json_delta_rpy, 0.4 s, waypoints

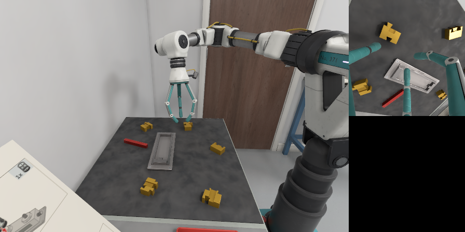R 489 -148 75, -6 25 -97, -2 97 25, 66, tips 0 -69 200, 21 12 200, -21 12 200. Base. Camera 515 473 408, 1 -89 -46, -100 0 -2

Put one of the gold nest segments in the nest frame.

{"arm": {"position": {"x": 20.6, "y": -27.5, "z": -3.0}, "rotation": {"roll": -14.2, "pitch": -3.7, "yaw": 4.8}, "thumb": {"thumb_x": 0.0, "thumb_y": 0.2, "thumb_z": 0.0}, "index": {"index_x": 0.0, "index_y": -0.1, "index_z": 0.5}, "middle": {"middle_x": 0.0, "middle_y": -0.1, "middle_z": 0.5}}}
